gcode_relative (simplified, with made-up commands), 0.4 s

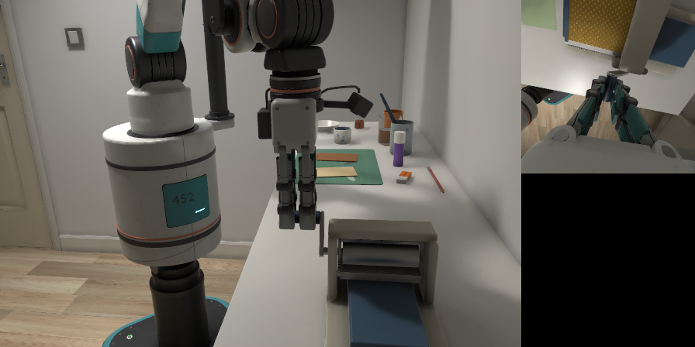R 683 -86 118, 0 1 -100, 71 -71 -1, 18. Camera 1110 -440 361, -78 54 -32, 58 81 -4

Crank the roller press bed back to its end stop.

G91 G1 X-4.7 Y4.3 Z-8.4 A0.1 B0.1 C0.3 S11.5
